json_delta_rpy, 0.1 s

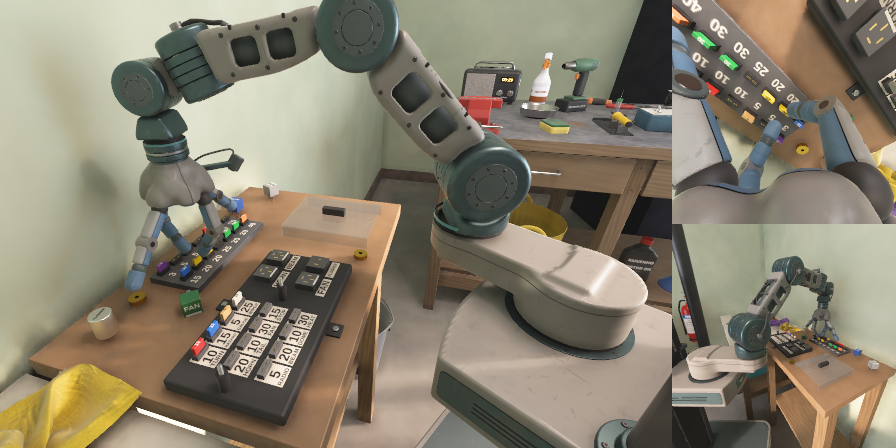R 561 313 57, 0 0 -100, -48 88 0, 160, tips 0 -126 136, 18 0 157, 0 126 136, -18 0 158. Base. Camera 20 482 387, 63 -60 -50, -69 -72 -2

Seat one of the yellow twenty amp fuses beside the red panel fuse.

{"arm": {"position": {"x": -0.6, "y": 0.5, "z": -2.0}}}
